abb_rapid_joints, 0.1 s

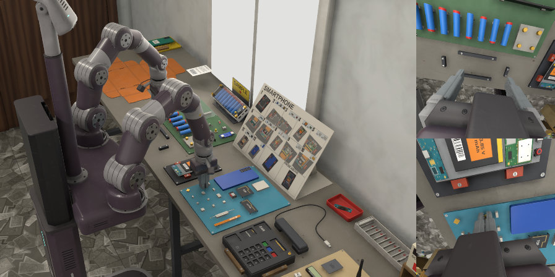R joints -21 31 32 95 0 22 -69, 408 -52 13, 0 0 -100, 100 1 0, 6. L joints 25 15 29 95 0 41 -25, 407 349 134, 0 0 -100, 0 -100 0, 94. Torso joints 678. Base. Camera -323 -1472 1354, 38 72 -58, 89 -46 0
T_ROB_R: MoveAbsJ [-21.5,30.8,31.6,95.3,0.0,22.2,-69.2], vmax, fine, tool0;
T_ROB_R: g_MoveTo 5.6;
T_ROB_L: MoveAbsJ [24.7,14.8,29.2,94.7,-0.1,41.3,-24.6], vmax, fine, tool0;
T_ROB_L: g_MoveTo 94.0;
Set_torso [678.3];
Set_base [0.0,0.0,0.0];

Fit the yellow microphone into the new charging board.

T_ROB_R: MoveAbsJ [-21.4,29.8,31.2,95.8,0.0,23.2,-69.3], vmax, fine, tool0;
T_ROB_R: g_MoveTo 0.3;
Set_base [0.2,-0.2,0.0];
